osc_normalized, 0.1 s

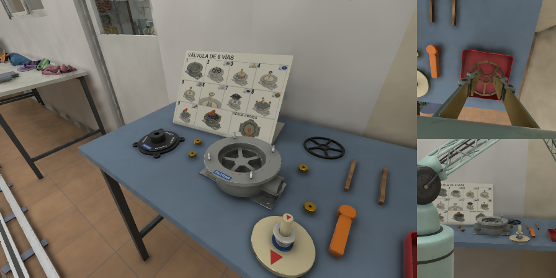R 607 -719 72, 0 -1 -100, 0 -100 1, 45. Base. Camera 276 -490 406, 64 55 -54, 62 -78 -6

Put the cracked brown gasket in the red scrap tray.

[0.008, 0.007, -0.031, 0.000, 0.000, 0.000, 0.55, 0.000, 0.000, 0.000]
